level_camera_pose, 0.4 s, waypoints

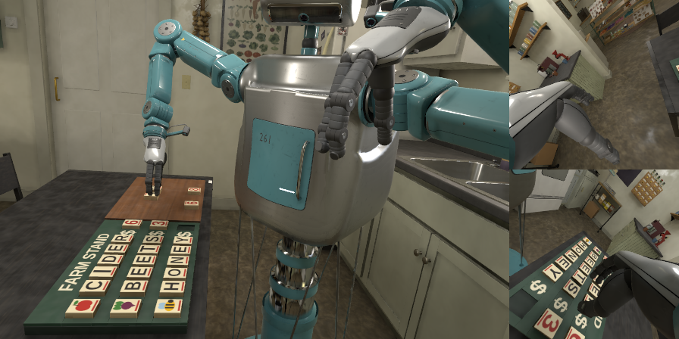R -246 311 856, 0 100 0, 12 0 -99, 50, tips 15 14 124, 21 79 125, 4 79 125. L 118 51 344, 0 100 0, 73 0 68, 96, tips 15 12 123, 21 -106 124, 4 -106 125. Base. Camera 1234, 2 27 96, 100 -9 0
R438578464500600500512500401050t500500500i500500500m500500500 L530513336500600500573500568096t500500500i500500500m500500500 B500500500

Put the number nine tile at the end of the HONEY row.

R426580468500600500473500404050m500499500
